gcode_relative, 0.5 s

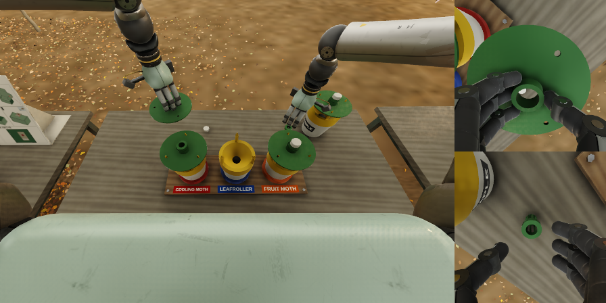R 585 -298 114, 0 0 -100, -78 63 0, 51, tips 0 -35 145, 23 34 147, 0 34 147, -23 34 146. L 551 212 238, 0 0 -100, 81 59 0, 33, tips 0 23 144, 23 -19 145, 0 -28 147, -23 -19 145. Base. Head 0 60. Camera 122 0 627, 50 0 -87, 0 -100 0

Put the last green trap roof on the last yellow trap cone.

T1 G91 G1 X0.6 Y-0.2 Z-3.4 A0.0 B-0.1 C-1.3 S52.0
T2 G91 G1 X-61.4 Y-88.7 Z33.2 A-0.1 B-0.1 C7.4 S18.7
